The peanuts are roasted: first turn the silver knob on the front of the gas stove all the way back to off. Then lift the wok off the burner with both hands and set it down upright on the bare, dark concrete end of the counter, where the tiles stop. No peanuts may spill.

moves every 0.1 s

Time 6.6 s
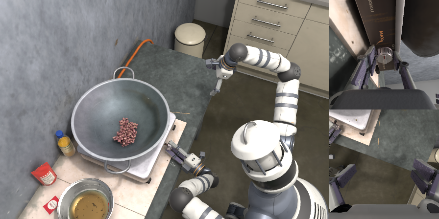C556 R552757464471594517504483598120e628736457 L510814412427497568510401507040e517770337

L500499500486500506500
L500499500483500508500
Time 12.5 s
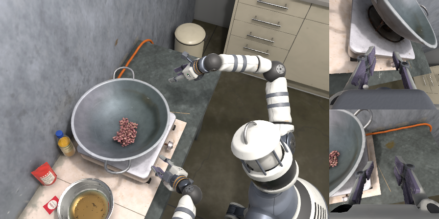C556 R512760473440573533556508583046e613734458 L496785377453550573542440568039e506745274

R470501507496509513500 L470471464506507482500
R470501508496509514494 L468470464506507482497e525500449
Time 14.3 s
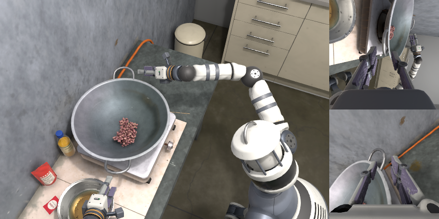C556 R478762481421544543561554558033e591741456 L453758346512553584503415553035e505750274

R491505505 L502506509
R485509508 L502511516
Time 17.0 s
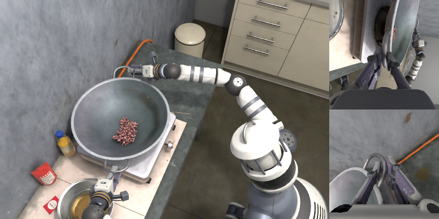C556 R464769489420544542560553559013e576748450 L455767362513553584501415553010e503753279

R506473500 L506475499
R505477500 L505479499
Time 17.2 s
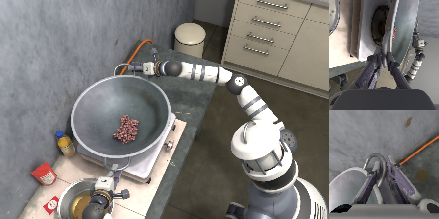C556 R465763489420544542560554559013e577746450 L456761362512553584501415553010e504751279

R504483501 L504485499
R502490500 L502491499
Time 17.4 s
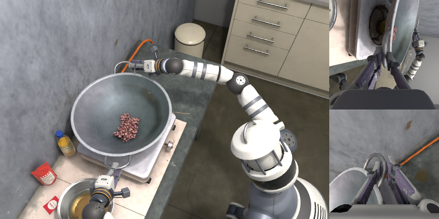C556 R466760489420544542560554559013e577745450 L457758362512553584501415553010e504749280

L501496499
L501498499
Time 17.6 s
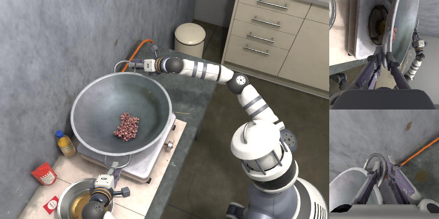C556 R466759489420543542560554559013e577745450 L456757362512553584501415553010e504749280

R501497500499502500500
R501497500
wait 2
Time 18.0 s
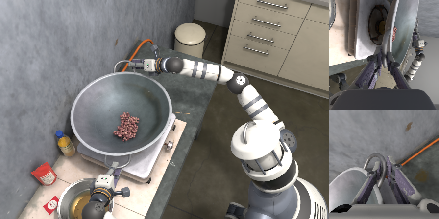C556 R466759489420543542560554559013e577745450 L457757362512553584501415553010e504749280

R505498503 L504498502
R511498507499503500500 L508498506
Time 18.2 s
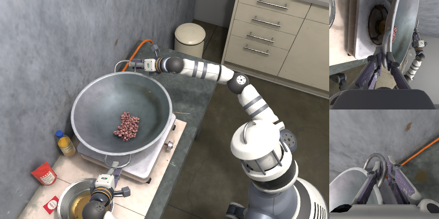C556 R467759490420543542560554559013e577745450 L457757363512553584501415553010e504749280

R519497513 L514498513500502502500
R526497518499504500500 L519498518500503502500
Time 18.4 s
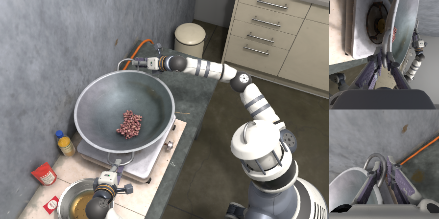C556 R471759493420543542560554559013e581745452 L460757366513553584501415553010e504749279

R534497524499505500500 L525498524500504502500
R541498529499506500500 L529498529501504502500
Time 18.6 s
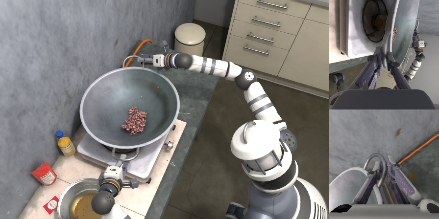C556 R477759498421542544561554558013e586745456 L465757371514553584502416553010e504749279

R546497532498506500500e535500514 L532497533501505502500
R548498534498506500500e535501512 L534497535501505502500
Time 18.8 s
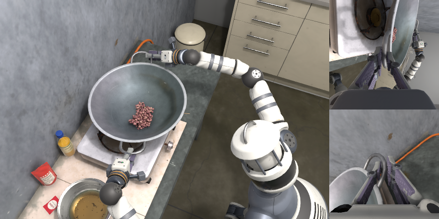C556 R487758504422542546562554557013e594746459 L471757378516553583504415553010e504749281

R547498534499506500500 L534497535501505502500
R548499534499506500500 L535499535501506502500
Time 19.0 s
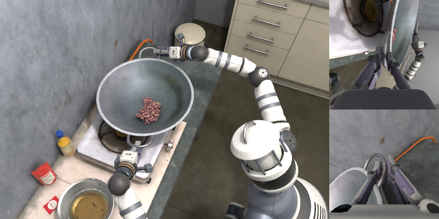C556 R496759511423542547563554555013e602747461 L477757385517553583505415553010e504748283

R547500534499506500500 L534501535501506502500
R547504533499506500500 L534505535501505502500e500495519
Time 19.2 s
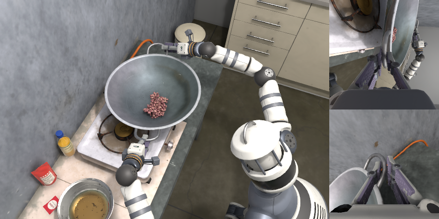C556 R505759518423542549564555554013e609749463 L484758392519553583507415553010e504747287

R546509533499506500500 L533510534501505502500e500496520
R544513531498506500500 L532513533501505502500
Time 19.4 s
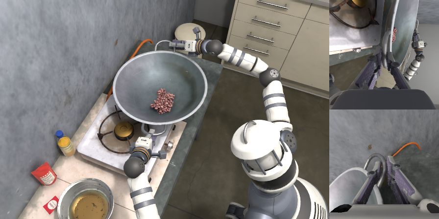C556 R515761525424541551565555553012e615752464 L490760399521553582508415552010e504746290

R543518530498506500500 L531517532501505502500
R542521530499506500500 L530520532501505502500
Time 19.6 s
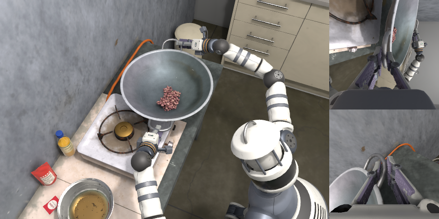C556 R523766531425541552566555551013e620755465 L496764406522553582509415552010e504747294

R542522530499506500500 L530523532501505502500
R542523530499506500500 L530523532501505502500
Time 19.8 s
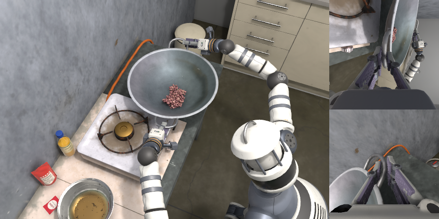C556 R529769535426541554567555550012e625759465 L500768411524553582510415552010e504748299

R541523529 L530523531501505502500
R540523528499505499500 L529523530501505502500
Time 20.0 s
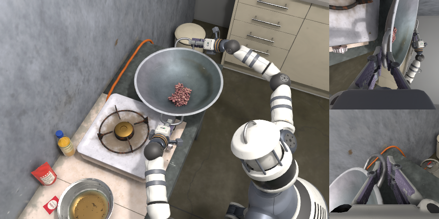C556 R540775543427540555568555549012e629762464 L508774419526553581512415552010e504750305

R539523527498506499500 L528523529501505502500
R537524526498506500500 L527523528501504502500e506509529
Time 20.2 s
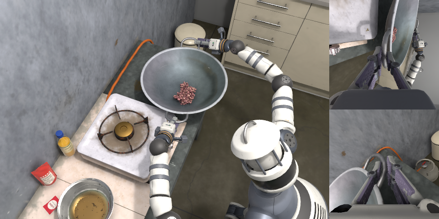C556 R547780548429541557569555547013e632764464 L513779425527553580513415551010e505752310

R535523525499505500500 L525522527501504502500e508507528
R532523523499505500500 L524522525501504502500
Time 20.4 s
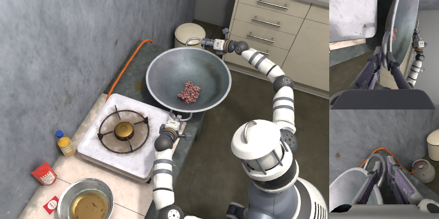C556 R553784552429540558569556546012e634765464 L517783429528553580514415551010e506753316

R529522521 L521522523501504502500
R525523518498504499500 L519524519
